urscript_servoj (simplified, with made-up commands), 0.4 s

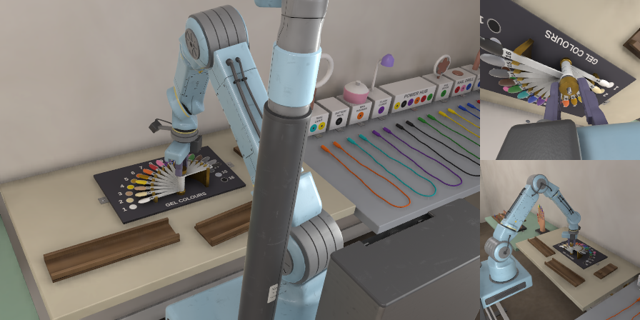R joints -9 40 -15 107 7 41 111, 557 -18 889, 1 0 -100, -65 76 0, 25. Torso joints 524. Base. Camera -444 513 1679, 68 -48 -56, -53 -84 8
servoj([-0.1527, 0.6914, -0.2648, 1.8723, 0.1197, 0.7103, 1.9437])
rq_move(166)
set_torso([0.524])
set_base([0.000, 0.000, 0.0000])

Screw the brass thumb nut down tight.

servoj([-0.2937, 0.7107, -0.4711, 1.9135, 0.3483, 0.7358, 2.5431])
rq_move(255)
set_base([0.000, 0.000, -0.0001])
